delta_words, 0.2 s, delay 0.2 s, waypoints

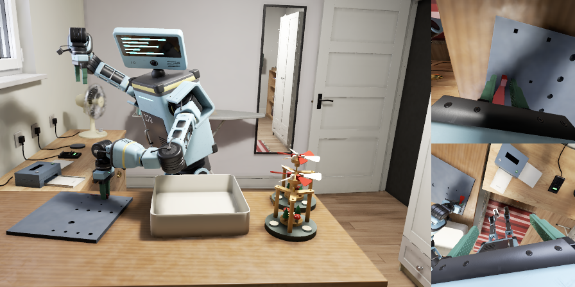R -641 176 1706, 0 100 0, -58 0 82, 110. L -457 634 1403, 0 100 0, -12 0 -99, 29. Base. Camera 666, 1 27 96, 100 -3 0

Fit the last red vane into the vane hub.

R right 0 tipaway 0 L right 0 ccw 1 close 29 B501500500
